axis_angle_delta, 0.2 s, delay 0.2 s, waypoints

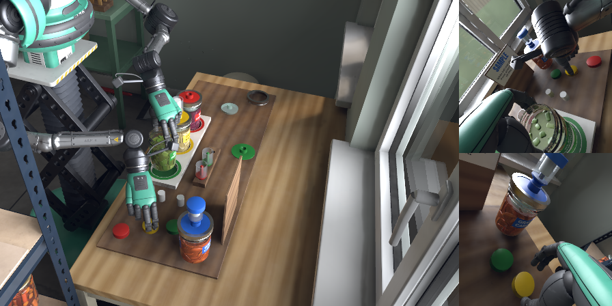R 463 -380 53, 2 -3 -100, 50 -86 4, 53, tips 15 13 124, 24 81 125, 7 81 125, -10 40 66, -21 39 59. L 418 -156 157, 1 0 -100, -77 64 -1, 74, tips 15 -3 125, 24 -92 126, 6 -92 126, -10 -42 56, -22 -41 51. Base. Camera 806 -1079 963, -14 74 -65, 97 25 7

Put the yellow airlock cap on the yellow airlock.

right position: 0.1 0.0 -2.0; gripper: 5.3; thumb: 0.0 0.0 0.0; index: 0.0 0.0 0.0; ring: 0.0 0.0 0.0; little: -0.1 0.0 0.0
left position: 0.0 0.2 -1.7; gripper: 6.0; thumb: 0.2 -3.1 -0.3; index: -0.1 1.7 0.0; middle: 0.0 1.4 -0.1; ring: 0.0 0.0 0.0; little: 0.1 0.1 0.1
base: 0.0 0.0 0.0
